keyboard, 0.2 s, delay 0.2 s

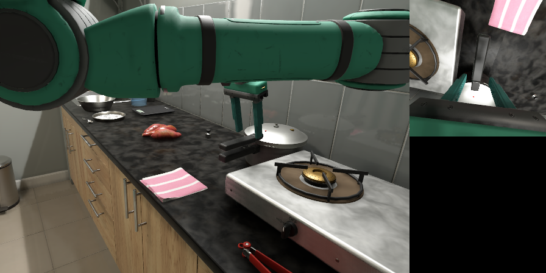R 147 257 820, 20 97 17, -67 0 74, 67. Camera 1256, 1 32 95, 100 -4 0

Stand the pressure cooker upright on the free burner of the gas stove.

> d6 f34 w6
